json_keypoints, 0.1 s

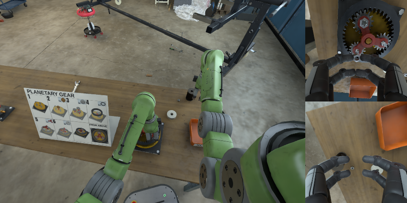R 550 -396 131, 0 0 -100, -82 57 0, 27, tips 19 -21 131, 18 21 131, -18 22 131, -18 -21 130. L 389 -93 101, -4 -15 -99, 97 -25 0, 13, tips 19 16 131, 18 -13 130, -18 -8 128, -18 6 128. Base. Head -13 53. Camera 106 -19 753, 59 -14 -80, -23 -97 0
{"right": {"points": [550.0, -396.2, 250.5, 568.9, -409.4, 130.5, 530.5, -382.9, 130.6], "thumb": [18.5, -21.2, 130.6], "index": [18.4, 21.5, 130.6], "middle": [-18.4, 21.5, 130.7], "ring": [-18.4, -21.3, 130.5]}, "left": {"points": [393.9, -75.1, 219.8, 404.9, -97.4, 101.3, 373.2, -89.4, 101.3], "thumb": [19.1, 15.5, 130.9], "index": [18.4, -13.1, 130.4], "middle": [-18.4, -8.0, 127.9], "ring": [-18.4, 5.9, 127.6]}, "base": [0.0, 0.0, 0.000], "head": [-0.230, 0.919]}

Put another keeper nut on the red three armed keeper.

{"right": {"points": [550.2, -396.0, 250.7, 569.2, -409.2, 130.6, 530.7, -382.5, 130.7], "thumb": [18.5, -21.3, 130.6], "index": [18.4, 21.7, 130.7], "middle": [-18.4, 21.7, 130.7], "ring": [-18.4, -21.6, 130.2]}, "left": {"points": [395.4, -76.4, 211.3, 398.2, -97.3, 92.7, 379.3, -90.7, 92.8], "thumb": [18.9, 10.8, 128.2], "index": [17.4, -5.1, 125.5], "middle": [-18.4, -7.4, 127.1], "ring": [-18.4, 5.1, 126.8]}, "base": [-0.1, -0.1, 0.000]}
